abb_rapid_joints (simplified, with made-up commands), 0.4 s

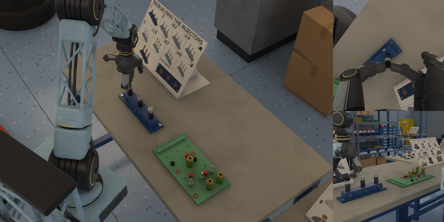R joints -28 31 -5 112 4 38 -5, 616 243 107, 0 0 -100, 90 43 0, 8, tips 0 -18 158, 30 95 176, 0 13 160, -30 94 176. Torso joints 524. Camera -392 -682 1434, 54 39 -74, 58 -81 0
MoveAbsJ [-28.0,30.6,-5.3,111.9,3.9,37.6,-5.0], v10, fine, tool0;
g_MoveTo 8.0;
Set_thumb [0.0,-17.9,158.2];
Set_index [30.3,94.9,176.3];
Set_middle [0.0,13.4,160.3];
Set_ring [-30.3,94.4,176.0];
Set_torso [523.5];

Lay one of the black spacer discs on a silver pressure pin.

MoveAbsJ [-27.8,30.6,-5.0,111.9,3.6,37.6,-6.0], v10, fine, tool0;
g_MoveTo 9.7;
Set_thumb [0.0,-18.9,158.2];
Set_index [30.3,94.5,176.5];
Set_middle [0.0,14.4,160.3];
Set_ring [-30.3,94.5,175.9];
